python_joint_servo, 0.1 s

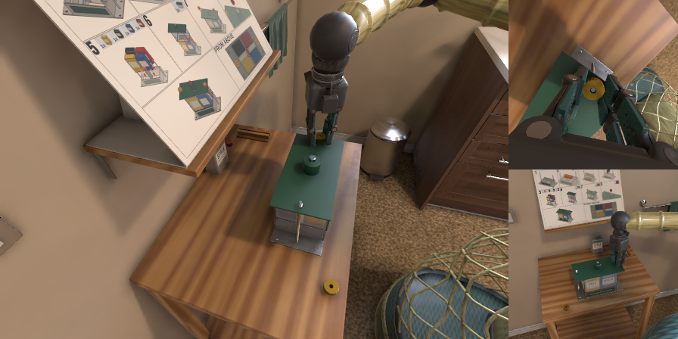R joints 100 26 86 106 98 89 139, 671 47 173, 0 -1 -100, -86 -50 1, 27. Torso joints 628. Camera 541 567 581, 38 -59 -71, -87 -49 -7
arm.servo_j([1.738, 0.452, 1.507, 1.844, 1.719, 1.549, 2.426])
arm.gripper.move(0.027)
torso.move(0.628)

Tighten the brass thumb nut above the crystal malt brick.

arm.servo_j([1.748, 0.454, 1.494, 1.847, 1.721, 1.534, 2.713])
arm.gripper.move(0.019)
